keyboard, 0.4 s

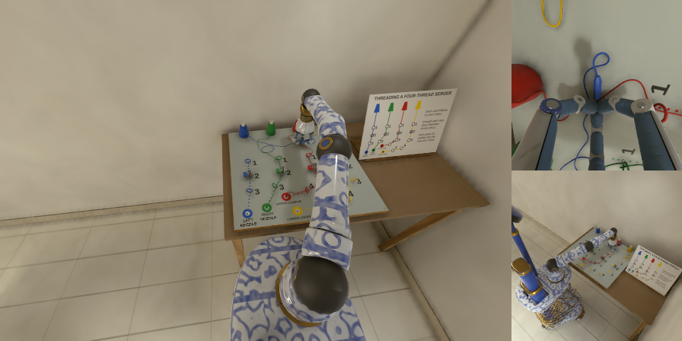R 238 658 711, 5 100 3, -18 4 -98, 0, tips 0 -7 133, 6 4 133, -6 4 134. Base. Head -6 51. Camera 1456, 0 78 62, 100 0 0

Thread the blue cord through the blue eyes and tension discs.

> a17 r15 k1 e9 j3
